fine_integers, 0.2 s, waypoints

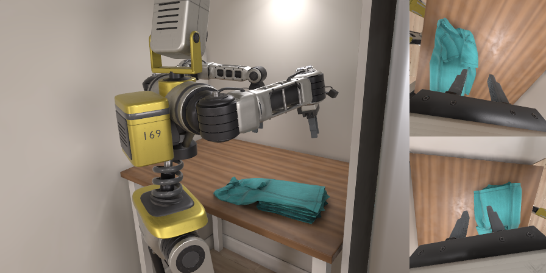R 552 14 1045, 11 -16 -98, -75 -66 3, 41. L 437 206 1038, 0 0 -100, 82 58 0, 47. Base. Camera -268 -852 1424, 39 87 -31, 90 -42 -6
55216,1409,104463,27645,-12373,2516,4084,43672,20643,103831,14466,27859,10,4701,0,0,0

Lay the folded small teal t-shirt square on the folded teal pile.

57463,1017,104663,27200,-13437,2779,4084,44344,18780,104431,14294,27941,15,4701,0,1,4
